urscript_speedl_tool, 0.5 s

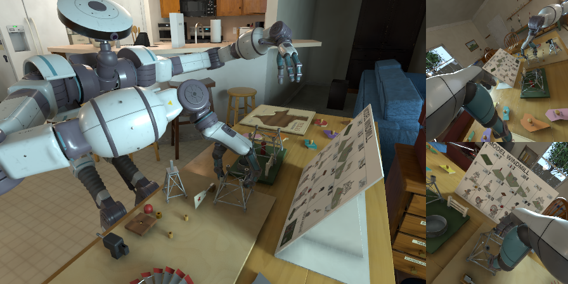R 54 397 590, 1 100 -1, 93 -1 -37, 58, tips 22 18 153, 33 96 154, 9 96 155. L 319 235 1100, 3 96 -29, -13 29 95, 119, tips 21 14 152, 30 -130 154, 6 -130 154. Camera 491, -1 44 90, 100 2 0

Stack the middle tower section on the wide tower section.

speedl(in_tool([0.000, 0.001, -0.053, 0.00, 0.00, 0.00]), a=5) # right
rq_move(163) # right
set_thumb([0.000, 0.000, 0.000]) # right
set_index([0.000, 0.000, 0.000]) # right
set_middle([0.000, -0.002, -0.002]) # right
speedl(in_tool([0.000, 0.000, 0.000, 0.00, 0.00, 0.00]), a=5) # left
rq_move(0) # left
set_thumb([0.000, 0.000, 0.000]) # left
set_index([0.000, 0.000, 0.000]) # left
set_middle([0.000, 0.000, 0.000]) # left
